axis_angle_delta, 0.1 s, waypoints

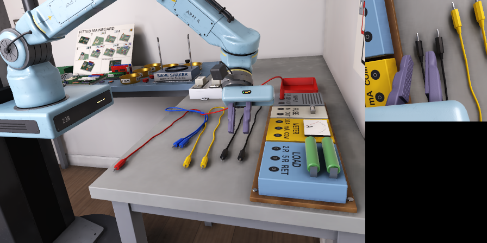R 702 -126 59, 1 -64 -76, -100 -1 0, 19. Base. Camera 814 -680 296, -35 87 -35, 94 33 -12

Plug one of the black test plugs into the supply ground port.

position: -0.1 0.0 0.1; rotation: -0.09 -0.98 -0.16 0.2; gripper: 1.8
base: 0.0 0.0 0.0
